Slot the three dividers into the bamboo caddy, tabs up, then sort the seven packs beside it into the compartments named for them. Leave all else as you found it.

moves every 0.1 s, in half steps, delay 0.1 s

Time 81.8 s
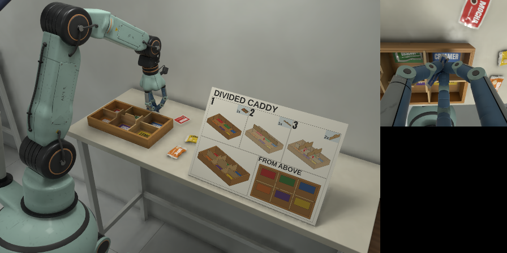C533 R469677551501600502547501412003t500489646i506505646m492505645e420575490

R504538480498510520500
R502538492497504510500
R501534498498502503500
R500530500
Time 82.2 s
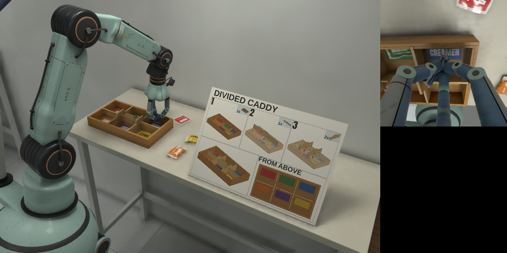C533 R469685548491600501542504410003t500489646i506505646m492505645e424577494

R500518500t500499500i502500499m499500500
Rt500496500i506502500m495502501
R500494500t500488501i513507501m489506501
R500488500t500493501i508505501m493504501
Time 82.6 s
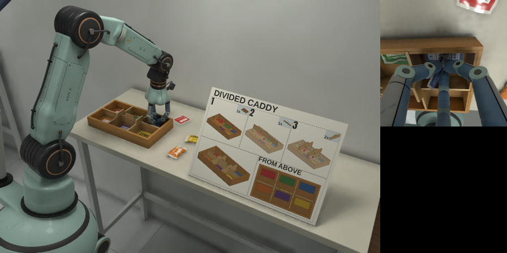C533 R469687548491600501542504409009t500486646i510506645m489506645e425578495

R500488500t500486501i514508501m486508501
R500490500m490506501
hold
hold
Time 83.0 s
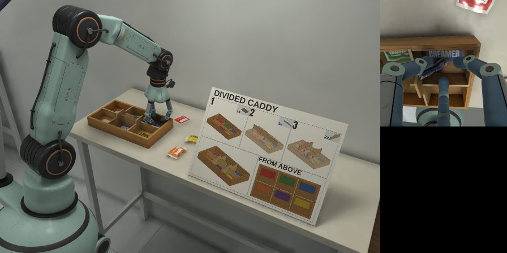C533 R469685548492600501542504409040t500472647i524514646m476514647e424577494

hold
hold
hold
R500484500502494497500
R503470502504488493500t500494500i505503500m495503500
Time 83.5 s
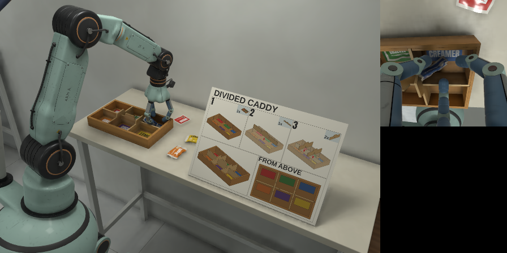C533 R469685548492600501543504410044t500470647i526515646m474515647e423577493

R507464508504480489500t500492500i507504500m493504500
R515466515504474484500
R524472523506472481500
R532480529506472481500
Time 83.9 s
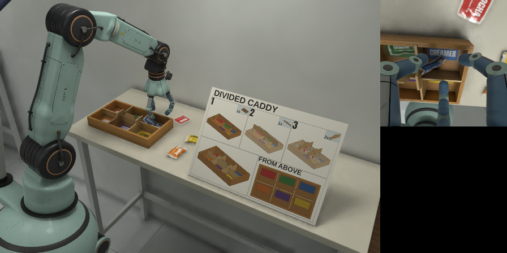C533 R471678550500600503555503416057t500463647i531518647m469518647e421575490

R538488535506470481500
R541498537506470481500
R543508538507472479500
R543514538507472479500
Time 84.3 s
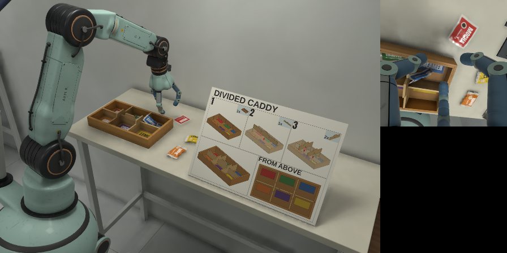C533 R479675557512599509572497430059t500462647i533519647m467519647e421576492

R541522537507470479500
R539528533508472482500
R534530526508472482500
R529530518506472481500
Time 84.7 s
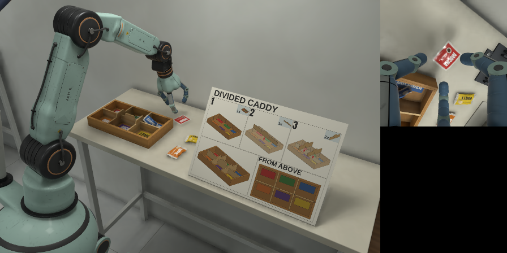C533 R490680566525595519585488449059t500462647i533519647m467519647e425579497

R519526511506474481500
R513520505507476483500
R506510501503486490500
R503504499502496497500
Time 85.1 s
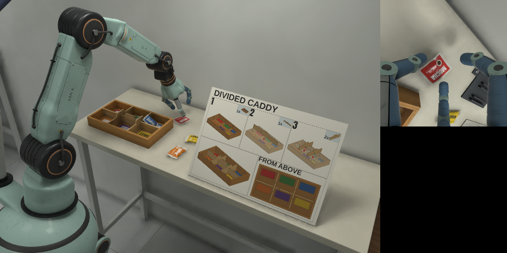C533 R494685568532590528591479465059t500462647i533519647m467519647e427579497

R500500500
hold
R501500498
R507508492500498500500
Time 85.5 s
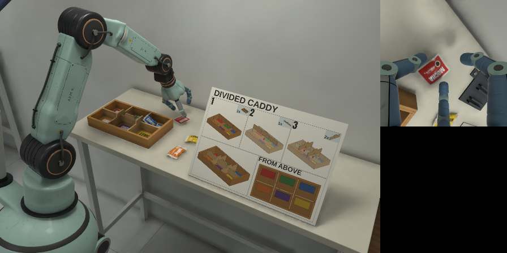C533 R494685568532590529591478465059t500462647i533519647m467519647e426579497

R511514488500494500500
R511522488500494500500
R509526491501494498500
R505524496
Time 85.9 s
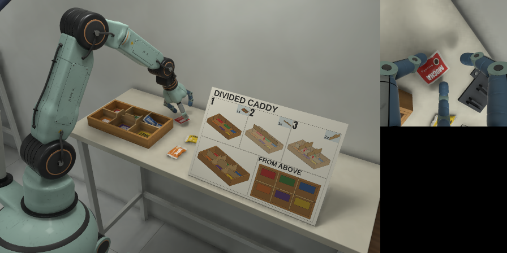C533 R496688566531590530592478468059t500462647i533519647m467519647e428580497

R501520498t500507500i495497500m506496500
R498512499t500513500i490494500m511493500
R497506496t500513500i490494500m511493500
R497506496t500513500i490494500m511493500
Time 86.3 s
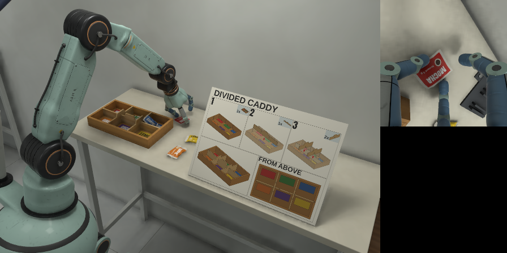C533 R496692566532590531593478469043t500471647i527515647m474515647e429581498

Rt500513500i489494500m511493500
R498504499t500506500i489494500m510494500
R497504498t500506500i495497500m506496500
Ri495497499m504497499
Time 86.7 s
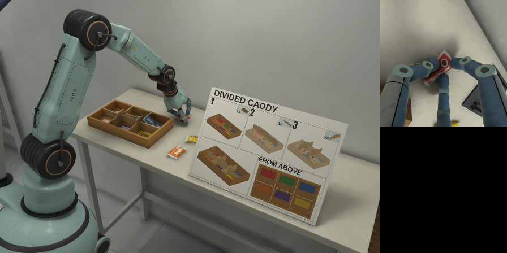C533 R496693565532590531593478469019t500484647i517510647m485509647e429581498

R497502496t500505498i495497497m505497497
R497504496t500504498i494496497m506496497
hold
R498502499
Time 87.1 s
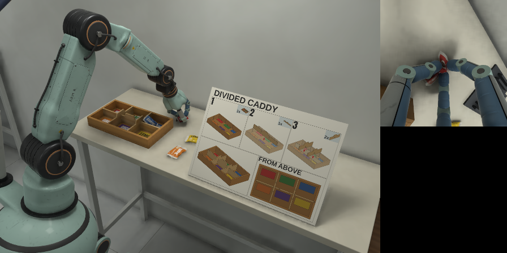C533 R495693564532590531593478469009t500489646i512507646m489506646e429581498

R497502498
Rt500501500
R497502496
hold
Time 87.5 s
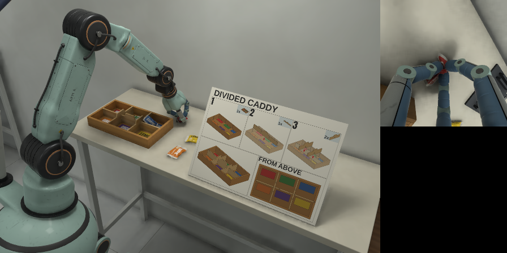C533 R495694564532590531593478469006t500490645i511505645m491506646e429581498

R497504496
hold
hold
hold
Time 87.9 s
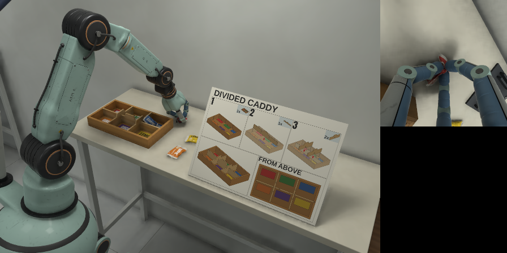C533 R494694564532590531593478469005t500491645i511505645m492506645e429581498

R500498500
R500490500
R500478500t500501500
R500468500
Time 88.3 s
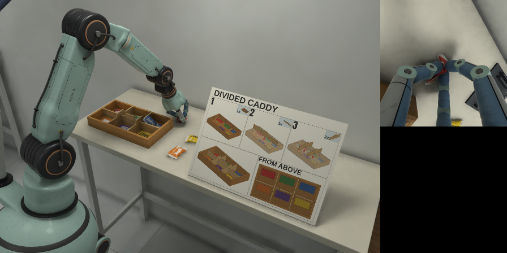C533 R494693564532590531593478469005t500490645i511505645m492505645e428580497

R500464500
R500466500
R500476500
hold
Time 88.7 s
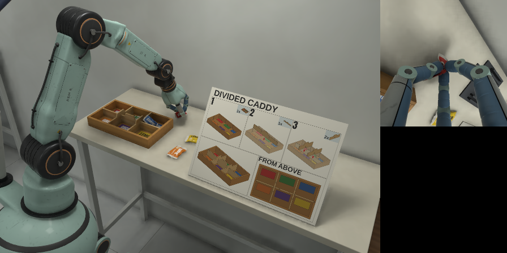C533 R494686563532590531593478469005t500490646i510505645m492505645e426578495

hold
Ri498499500
hold
hold
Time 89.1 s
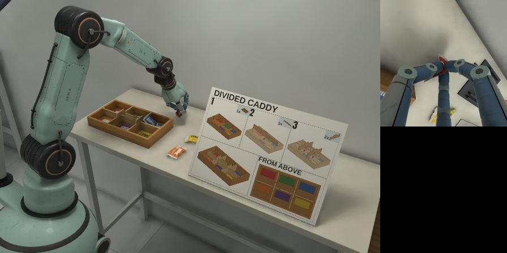C533 R494685564532590531593478469005t500490646i510505645m492505645e425578494

Ri498499499m502498499
hold
hold
hold
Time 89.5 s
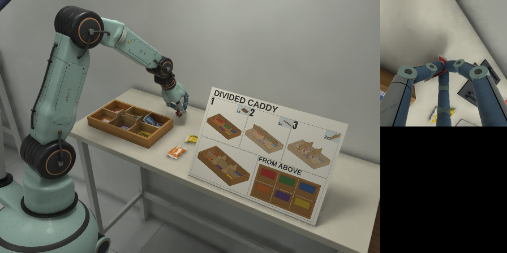C533 R494685564532590531593478469005t500490646i510505645m492505646e425578494

hold
Rt500502499
hold
hold
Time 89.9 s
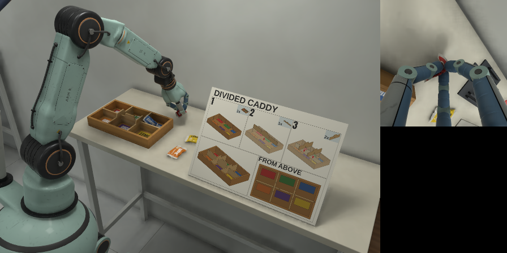C533 R494685564532590531593478469004t500490646i510505645m492505646e425578494

hold
hold
R497490501496488500500
R490482501493476501500
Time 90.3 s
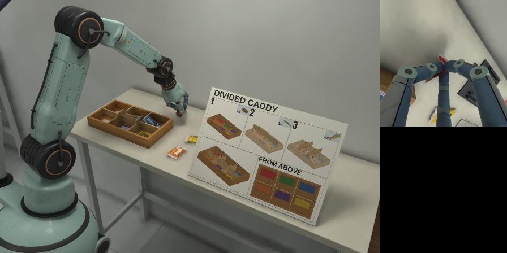C533 R494685564531590531593478470004t500490646i510505645m492505646e425578494

R477478503490470501500
R467480507490468501500
R454480509490466501500
R444482510492466502500
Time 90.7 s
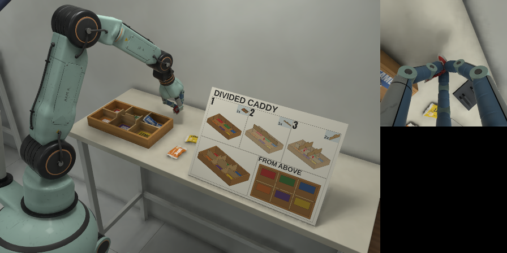C533 R489681564525592531597477491004t500490646i510505645m492505646e423576492

R432484510490466501500
R425486511490466501500
R419490514489464503500
R414492514489464503500
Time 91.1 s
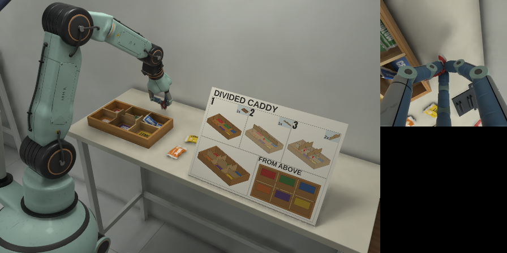C533 R475677566517594529596478517004t500490646i510505645m492505646e419574489

R412494515489466503500
R412496515491466504500
R413500516491464504500
R416502515490464501500
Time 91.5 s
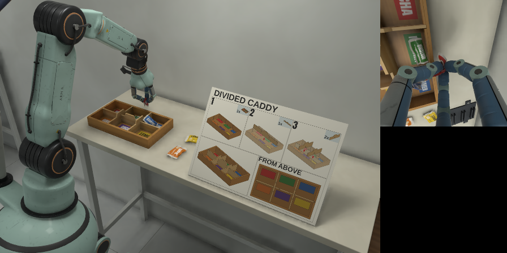C533 R456676570508597525588481543004t500490646i510505645m492505646e415573488

R421506515490466501500
R429508513491466504500
R437512511491466504500
R447516509490466501500
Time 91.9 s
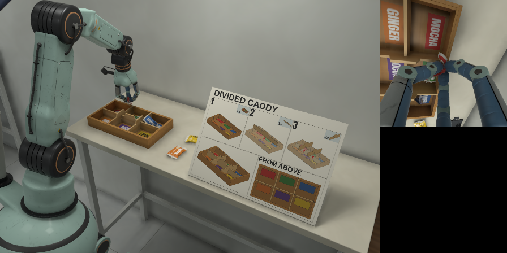C533 R439677572501598519574486566004t500490646i509505645m492505646e413573489

R458520509490466501500
R471524507491468504500
R484530505494474503500
R492534502495482502500
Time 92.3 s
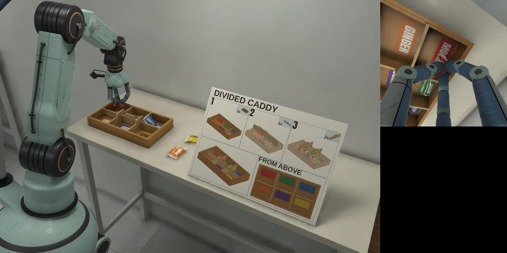C533 R429681574496599511555493583004t500490646i509505645m491505646e413575494

R497536501
R500532500
R501520498t500499500i500501500m500500499
R501506498502500501500t500495501i504502501m496503501
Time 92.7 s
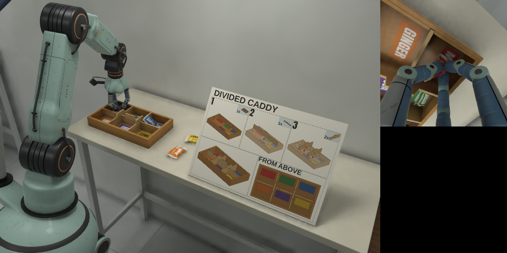C533 R428688574495600508548495587004t500490646i509505645m491505646e414577499

R500492500t500488501i510506501m489507501
R500482500t500493501i506503501m493504501
R500480500t500486500i513508500m486508500
R500482500t500489500i510506500m490506500
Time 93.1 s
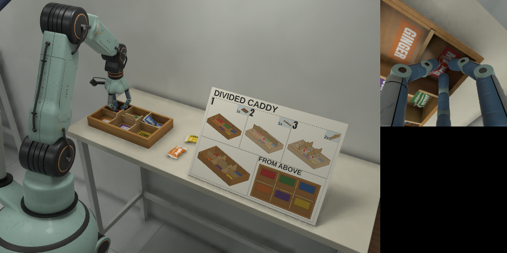C533 R428687574494599509548495587023t500480647i517509646m483510646e414576498

R500490500
hold
hold
hold
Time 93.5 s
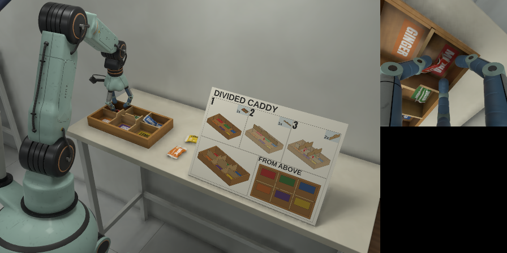C533 R428685574494599509548495587044t500470647i526515646m474515646e414576497

R502484497503506502500
R506470490508512502500t500494500i505503500m495503500
R517462473511520504500t500493500i506504500m494504500
R529462457515524506500i505503500
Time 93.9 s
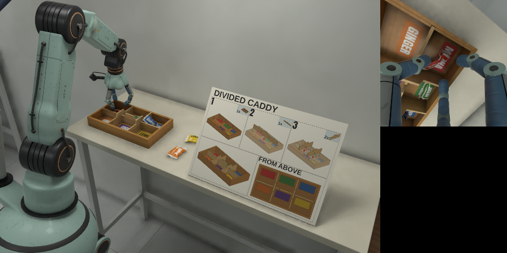C533 R429681572494599513554492584050t500467647i528516646m472516646e413575494

R541462438519528506500
R551466425519530506500
R559472419518530505500m499500500
R565478420517530503500
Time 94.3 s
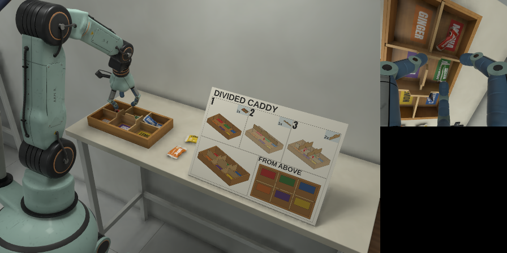C533 R438673559494596529571484569058t500463647i532519646m468519646e409569477

R569488417515532502500
R571496418515530502500
R573506422515530502500
R578512422514530499500
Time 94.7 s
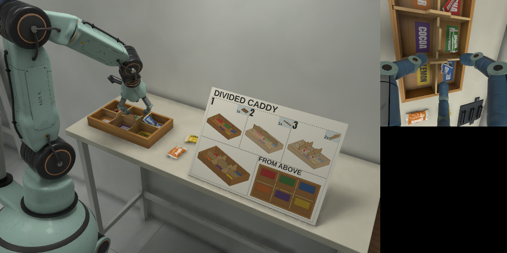C533 R454671542499591542585478549058t500463647i532519646m468519646e400567467

R576520426514530499500
R578526426515532497500
R577534431515532497500
R574536433515530497500
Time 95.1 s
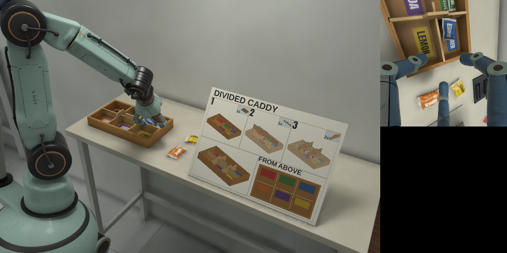C533 R470675526511585552593473525058t500463647i532519646m468519646e398568471

R568538439516530495500
R559536448515530494500
R543532460513528493500
R528526474511522492500
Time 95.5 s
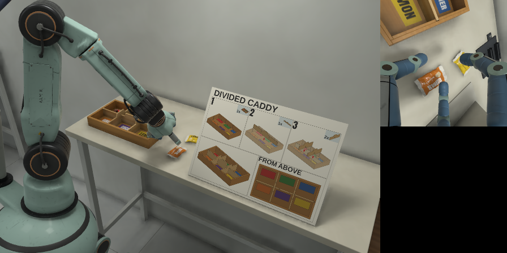C533 R484682514525578558595469500058t500463647i532519646m468519646e409569476

R514516487506512497500
R505506496501504498500
hold
hold
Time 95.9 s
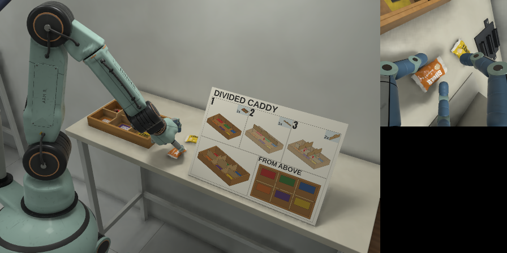C533 R487685512532575559594466492058t500463647i532519646m468519646e414570477

R506506497500494500500
R513514493500490500500
R515522494500486500500
R511526497500486500500
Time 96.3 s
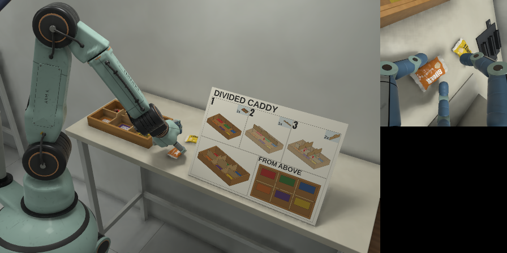C533 R489687511529575560594466497058t500463647i532519646m468519646e417571477

R505524496500492500500
R501518498t500506500i495497500m505497500
R498512499t500512500i490494500m510494500
R499510497t500512500i490494500m510494500
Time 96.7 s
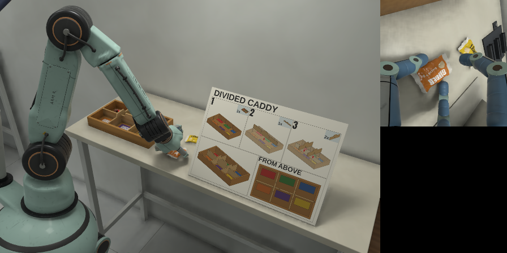C533 R490691510526574562594466502053t500466647i530517647m470517646e425573477

Rt500513500i490494500m510494500
R499504497t500505500i491495500m510494500
R499504497t500506500i496497500m505497500
R499504497i496498500m505497500
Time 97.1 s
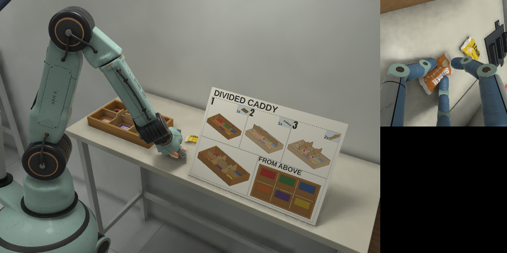C533 R490692510526574562594466501027t500479647i518510647m481511647e426573477

R499504497t500505499i496498498m504497498
R499504497t500504498i495497498m505496497
R499504497t500504499
R500504496
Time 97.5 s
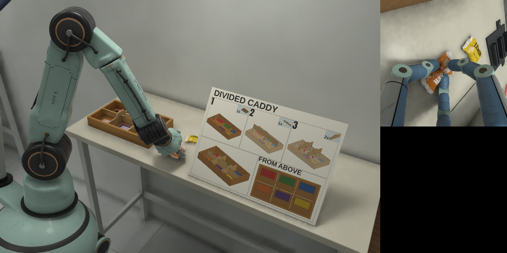C533 R489693509526574562594466501017t500484646i513508645m485509646e427573477

hold
R499504497m502498500
hold
Ri499499500
